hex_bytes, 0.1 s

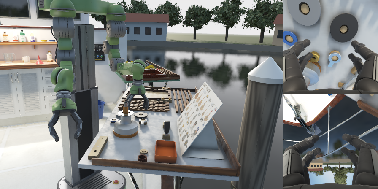R -280 398 772, 20 79 -58, 95 0 33, 54, tips 18 -35 146, 18 35 147, -18 35 147, -18 -35 147. L -19 467 1311, -1 100 -1, 95 1 32, 95, tips 18 56 147, 18 -55 147, -18 -55 146, -18 55 147. Base. Camera 549, 1 28 96, 100 -2 0

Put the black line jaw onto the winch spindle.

8027FE7FB80080080091C80080080080080080080080080080080080089789085B8008008003D8800800800800800800800800800800800800800800800
